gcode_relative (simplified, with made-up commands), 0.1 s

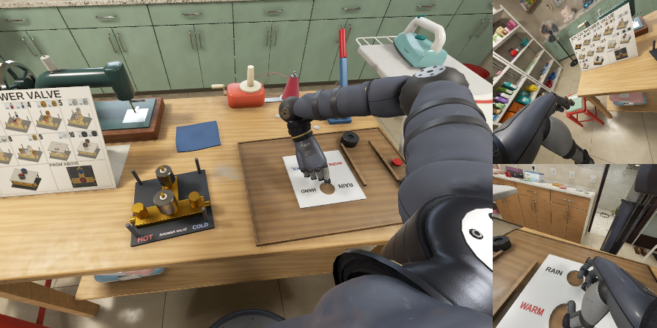R 371 -461 38, -19 -41 -89, -91 41 0, 29, tips 16 17 107, 16 77 108, 6 44 74, -10 40 66, -21 39 60. L 291 466 314, 0 0 -100, -98 -18 0, 96, tips 15 12 123, 21 -106 124, 4 -106 125, -13 -107 122, -28 -104 102. Base. Head -30 50. Camera 117 -39 596, 56 -32 -77, -50 -87 0

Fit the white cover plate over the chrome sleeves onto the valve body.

T1 G91 G1 X0.0 Y0.0 Z0.0 A0.0 B0.0 C0.0 S28.7
